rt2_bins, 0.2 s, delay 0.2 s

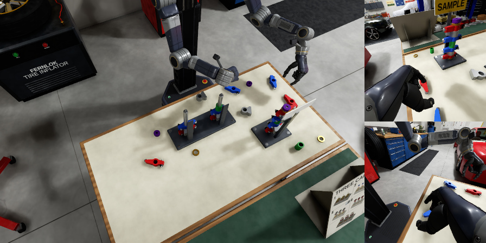R 394 -26 140, -52 -3 -86, -5 100 -1, 32, tips 15 15 124, 15 79 125, 6 44 74, -10 40 66, -21 39 59. L 575 279 121, -2 -47 -88, -100 4 0, 30, tips 15 -16 125, 15 -78 126, 6 -44 74, -10 -40 66, -22 -39 60. Base. Camera 1032 -596 1094, -45 21 -87, 47 88 -2

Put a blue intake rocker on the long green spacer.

0 140 146 101 130 122 123 170 128 128 128 128 128 128 128 128 128 128 128 128 128 128 128 129 146 125 127 129 119 176 128 128 128 128 128 128 128 128 128 128 128 128 128 128 128 128 128 128
